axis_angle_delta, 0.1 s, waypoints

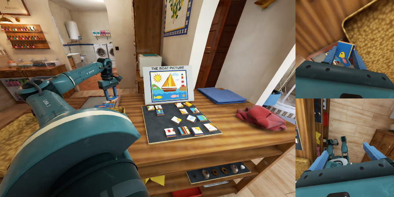R 357 -214 398, 0 0 -100, 0 -100 0, 110. L 188 678 128, 0 -1 -100, -92 -39 0, 49. Base. Head 57 30. Camera 78 76 440, 47 73 -50, 84 -55 0

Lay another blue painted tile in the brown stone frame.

right position: 0.0 0.0 0.0
left position: -8.5 7.8 -1.3; rotation: 0.00 0.01 1.00 23.5; gripper: 4.3
base: 0.0 0.0 0.0
head: -0.2 0.0
